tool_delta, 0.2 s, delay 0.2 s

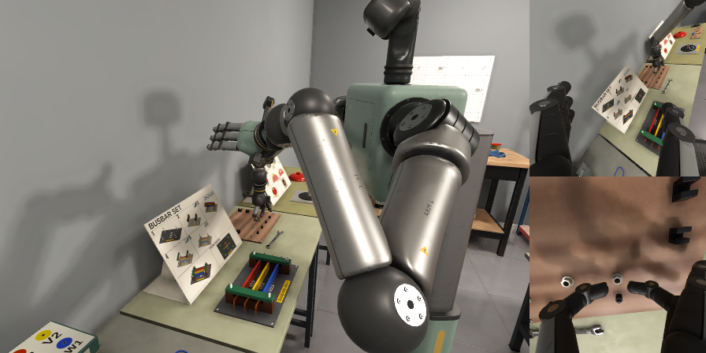R -21 683 1420, 1 100 1, 38 -1 92, 24, tips 0 -21 129, 23 102 130, 0 20 130, -23 100 132. L -53 166 735, -39 37 84, 88 42 22, 126, tips 0 76 145, 23 -74 147, 0 -74 147, -23 -74 147. Base. Camera 1548, 0 31 95, 100 -1 0

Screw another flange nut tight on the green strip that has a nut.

R500499511500500500501t500500500i500501499m500500500r500504496 L500500500500500500500 B500500500
